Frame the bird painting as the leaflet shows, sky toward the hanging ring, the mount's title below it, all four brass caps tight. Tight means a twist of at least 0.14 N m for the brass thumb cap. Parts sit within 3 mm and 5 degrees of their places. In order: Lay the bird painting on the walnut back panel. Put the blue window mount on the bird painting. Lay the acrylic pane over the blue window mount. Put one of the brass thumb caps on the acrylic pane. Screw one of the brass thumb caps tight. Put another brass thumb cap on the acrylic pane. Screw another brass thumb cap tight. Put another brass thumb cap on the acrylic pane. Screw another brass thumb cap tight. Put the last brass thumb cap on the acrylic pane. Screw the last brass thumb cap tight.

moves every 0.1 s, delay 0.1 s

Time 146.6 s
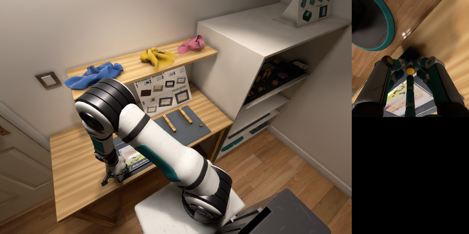C550 R425718327500600500445500584031t500476647i522493646m514519647r486519647l478493646e465563309 E468550

R502499499500448500500
R502499499500449500500
R501499500500449500500
R501499500500448500500
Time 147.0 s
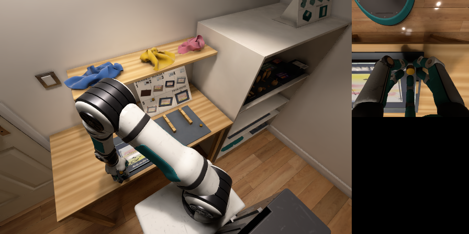C550 R425718327500600500402500520031t500476647i522493646m514519647r486519647l478493646e465563309 E468550

R501499500500448500500
R501498500500448500500
R501498500500448500500
R501499500500449500500
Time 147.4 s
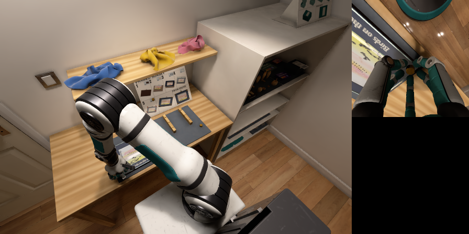C550 R425717327500600500417500443031t500476647i522493646m514519647r486519647l478493646e465563309 E468550

R501499500500449500500
R501499499500448500500
R501499499500448500500
R502499500500448500500
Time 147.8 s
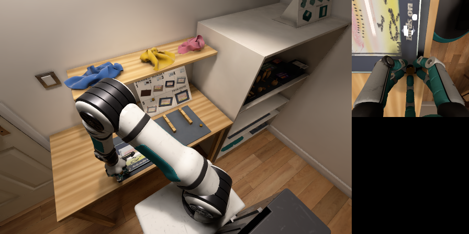C550 R425717327501600500473500404031t500476647i522493646m514519647r486519647l478493646e465563309 E468550

R502499500500449501500
R501499500500449501500
R501499500500448500500
R501499499500458500500
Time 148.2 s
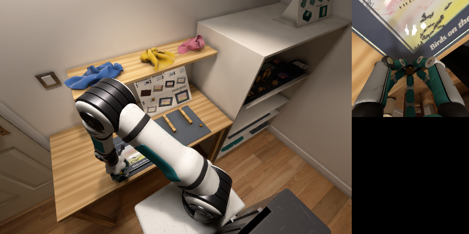C550 R425717327500600500558500418031t500476647i522493646m514519647r486519647l478493646e465563309 E468550

R501499499500479500500
hold
hold
Rt500502500i499500500m499499500r501499500
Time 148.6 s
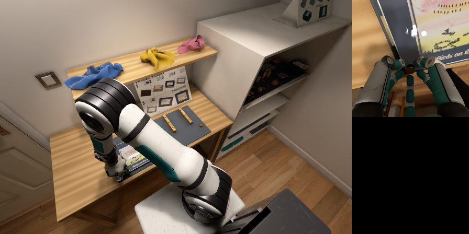C550 R425717327501600500579499438031t500476647i522493646m514519647r486519647l478493646e465563308 E468550

R502499500500501501500t500505500i496501500m497496500r503496500l504502500
R502499500500502501500t500505500m497496500
R501499500500503500500t500505500i496502500m497496500r504496500l504502500
R501499500500508500500t500505500i496502500m497495500r504496500l505501500
R501499500500517500500t500505500i496502500m497495500r504496500l505501500
